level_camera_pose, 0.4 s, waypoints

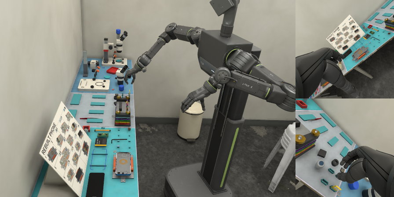R -68 873 1794, -3 100 0, -99 -3 -11, 18, tips 13 23 105, 20 54 105, 6 55 105, -8 34 55, -18 33 50. L 256 628 1065, 0 100 0, 100 0 9, 81, tips 13 10 103, 18 -89 104, 3 -90 105, -11 -90 102, -24 -88 86. Base. Camera 1016, 4 48 87, 100 -7 0
R483718698497600500401497489018t500500500i500500500m500500500r500500500l500500500 L564657516500600500600500509081t500500500i500500500m500500500r500500500l500500500 B500500500

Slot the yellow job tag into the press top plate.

R483733713497600500401497488018t500500499r500500499
